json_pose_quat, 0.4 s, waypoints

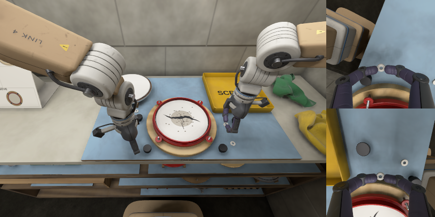R 408 -239 46, 0 0 -100, -100 6 0, 12, tips 0 -15 130, 0 13 131. L 334 105 37, 0 0 -100, 89 47 0, 12, tips 0 16 130, 0 -13 130. Base. Head 0 49. Camera 108 -1 485, 66 0 -75, 0 -100 0
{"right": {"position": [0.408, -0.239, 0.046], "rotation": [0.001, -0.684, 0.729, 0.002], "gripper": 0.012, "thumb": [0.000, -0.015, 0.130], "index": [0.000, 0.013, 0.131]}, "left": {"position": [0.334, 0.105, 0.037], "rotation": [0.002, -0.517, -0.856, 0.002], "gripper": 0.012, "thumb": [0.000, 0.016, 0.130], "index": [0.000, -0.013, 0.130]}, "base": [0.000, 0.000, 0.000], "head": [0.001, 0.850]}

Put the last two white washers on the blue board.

{"right": {"position": [0.407, -0.239, 0.014], "rotation": [-0.001, -0.667, 0.745, 0.004], "gripper": 0.000, "thumb": [0.000, -0.009, 0.127], "index": [0.000, 0.005, 0.127]}, "left": {"position": [0.334, 0.105, 0.013], "rotation": [0.003, -0.522, -0.853, 0.002], "gripper": 0.000, "thumb": [0.000, 0.010, 0.127], "index": [0.000, -0.006, 0.127]}, "head": [0.003, 0.851]}
